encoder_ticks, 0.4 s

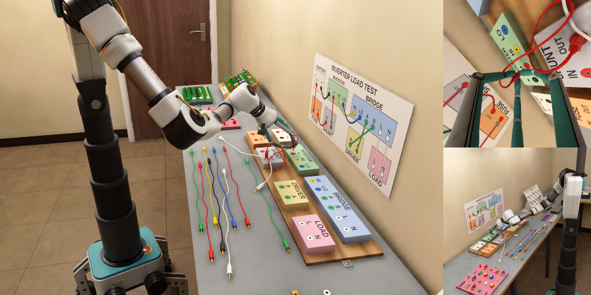R joints 26 35 -54 93 -1 -66 -42, 677 -275 87, 66 -23 -72, -3 95 -32, 11, tips 0 -11 199, 12 7 199, -9 7 199. Torso joints 524. Base. Camera -107 -1194 703, 40 79 -47, 89 -46 -2
2342,2448,1431,3102,2032,1296,1567,11,0,-11,199,12,7,199,-9,7,199,524,0,0,2048

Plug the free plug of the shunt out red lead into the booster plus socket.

2341,2448,1431,3098,2031,1300,1568,0,0,-4,196,4,2,196,-1,1,196,524,0,0,2048
